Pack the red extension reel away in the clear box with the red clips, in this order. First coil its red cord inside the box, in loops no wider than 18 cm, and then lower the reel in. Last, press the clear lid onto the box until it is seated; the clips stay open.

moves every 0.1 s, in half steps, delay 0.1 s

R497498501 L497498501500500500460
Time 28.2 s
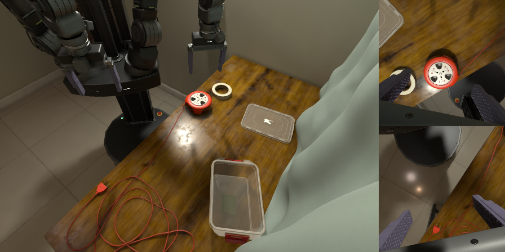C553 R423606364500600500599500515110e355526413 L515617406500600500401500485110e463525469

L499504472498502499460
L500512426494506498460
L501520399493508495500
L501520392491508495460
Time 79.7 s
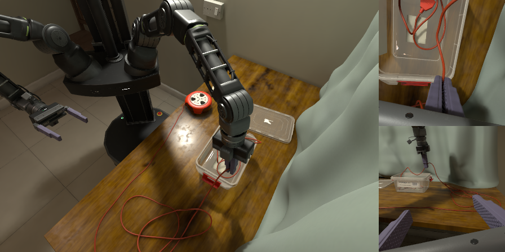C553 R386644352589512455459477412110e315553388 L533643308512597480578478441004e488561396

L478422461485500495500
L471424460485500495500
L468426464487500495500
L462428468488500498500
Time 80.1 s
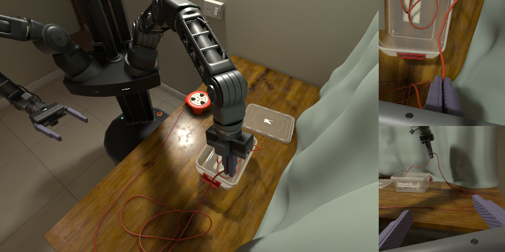C553 R386644352589512455459477412110e315553388 L528626299516594469576469444004e484555398

L457428470487500500500
L457426472487502500500
L458432475490502499500
L474458485
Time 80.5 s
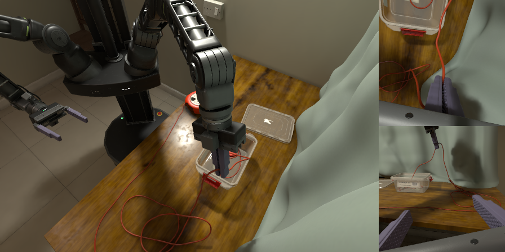C553 R385644352589512455459477412110e315553388 L517609292516590460576463446004e479550399

L491486495498500499500
L501500503
hold
hold
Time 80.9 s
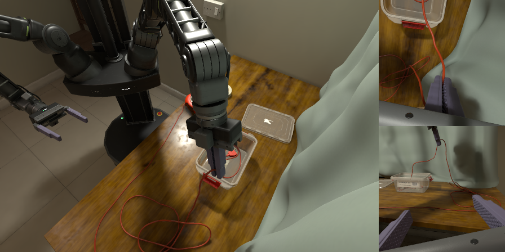C553 R385644351589512455459477412110e315553388 L516608291517590460576462447004e478550399

hold
hold
hold
hold
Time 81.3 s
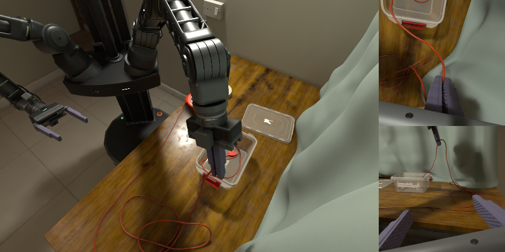C553 R385644352589512455459477412110e315553388 L516608291517590460576462447004e478550399

hold
hold
hold
hold
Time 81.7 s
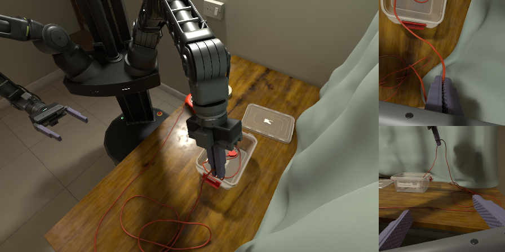C553 R385644352589512455459477412110e315553388 L516608291517590460576462447004e478550399

hold
hold
hold
hold
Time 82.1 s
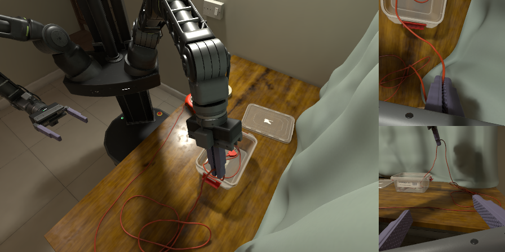C553 R385644352589512455459477412110e315553388 L516608291517590460576462447004e478550399

hold
L505498540501500498500
L514500575e512444570
L528504577503498499500e519460562
L546514558505498498500
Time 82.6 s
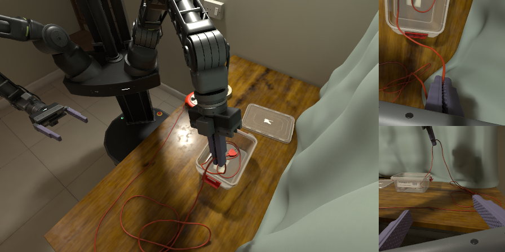C553 R385644352589512456459477412110e315553388 L519608301518590460575461447004e479543407

L562526534508498496500
L573532521510500497500
L580538519510504497500
L583540524508508494500
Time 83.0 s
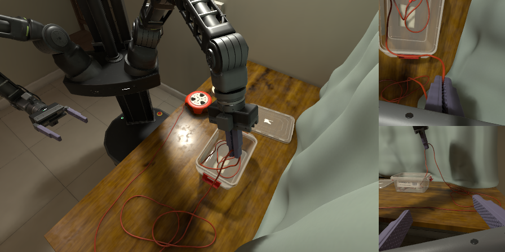C553 R385644351589512455459477412110e315553388 L533614308520592465574463445004e484544409

L576540531506510494500
L570540537509510493500
L560542546513516494500
L553548556516524495500
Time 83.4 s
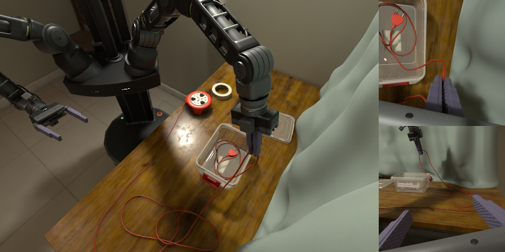C553 R386644352589512455459477412110e315553388 L551625316521593471566465434004e491551407

L544552564516526497500
L535552569518526498500
L519548572518530498500
L504546575519532500500
